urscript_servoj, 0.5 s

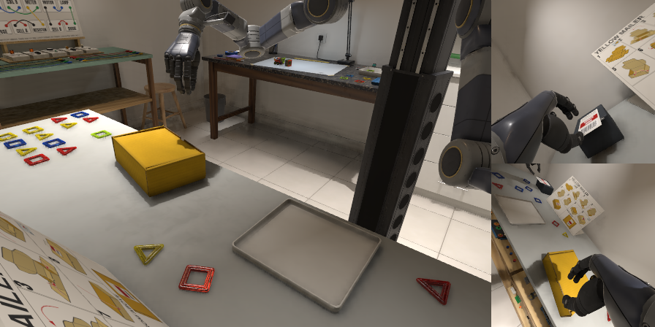R joints 72 66 -68 97 84 -76 -26, 489 -292 994, 4 3 -100, 74 67 5, 31, tips 15 24 125, 23 70 126, 6 70 126, -10 40 66, -22 39 60. L joints 41 34 10 60 69 -36 -76, 617 577 922, 71 18 -68, -66 -17 -73, 31, tips 15 -24 124, 24 -70 126, 6 -70 125, -10 -40 66, -21 -39 60. Torso joints 581. Base. Camera 861 470 1209, -53 -71 -47, -81 59 3
servoj([1.2627, 1.1511, -1.1885, 1.6874, 1.4672, -1.3345, -0.4496]) # right
rq_move(172) # right
set_thumb([0.015, 0.024, 0.125]) # right
set_index([0.023, 0.070, 0.126]) # right
set_middle([0.006, 0.070, 0.126]) # right
set_ring([-0.010, 0.040, 0.066]) # right
set_little([-0.022, 0.039, 0.060]) # right
servoj([0.7145, 0.5982, 0.1712, 1.0414, 1.2107, -0.6330, -1.3193]) # left
rq_move(172) # left
set_thumb([0.015, -0.024, 0.124]) # left
set_index([0.024, -0.070, 0.126]) # left
set_middle([0.006, -0.070, 0.125]) # left
set_ring([-0.010, -0.040, 0.066]) # left
set_little([-0.021, -0.039, 0.060]) # left
set_torso([0.581])
set_base([0.000, 0.000, 0.0000])

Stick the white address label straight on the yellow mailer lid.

set_little([-0.022, 0.039, 0.059]) # right
servoj([0.6465, 0.7133, 0.3961, 0.5854, 1.8235, -0.7169, -2.1560]) # left
rq_move(173) # left
set_thumb([0.015, -0.024, 0.125]) # left
set_little([-0.021, -0.039, 0.059]) # left
set_base([0.000, 0.000, -0.0001])
